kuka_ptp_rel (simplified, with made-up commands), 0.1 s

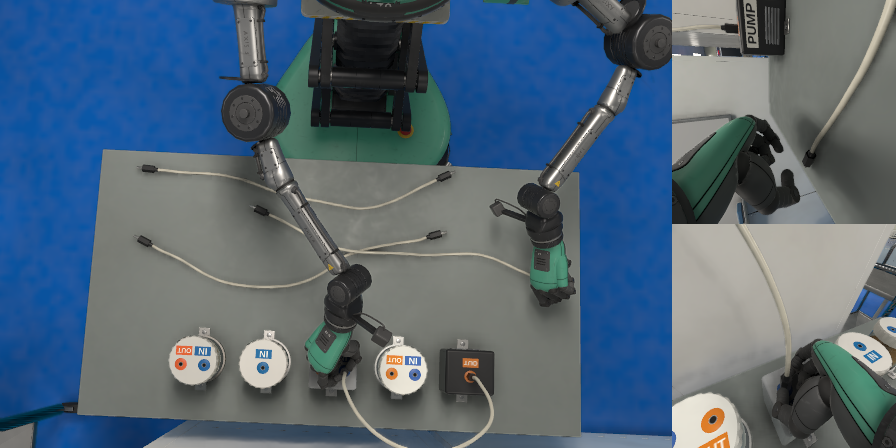R joints 74 1 -73 39 23 -55 109, 743 -24 94, 37 36 -85, 70 -72 0, 2, tips 17 35 106, 18 59 108, 7 45 62, -10 44 56, -22 42 51. L joints 36 61 -54 100 3 -58 23, 554 402 43, 23 69 -68, -95 31 0, 14, tips 17 -26 106, 17 -67 108, 6 -43 74, -10 -40 66, -22 -39 60. Torso joints 282. Base. Camera 676 -68 1474, -15 1 -99, -5 100 2

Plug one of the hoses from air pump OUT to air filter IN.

R: PTP_REL {A1 -0.27, A2 -0.03, A3 -0.07, A4 -0.06, A5 -0.23, A6 0.19, A7 0.22}
R: GRIP(0.4)
L: PTP_REL {A1 0.01, A2 -0.03, A3 -0.01, A4 -0.06, A5 0.01, A6 0.03, A7 -0.02}
L: GRIP(14.3)
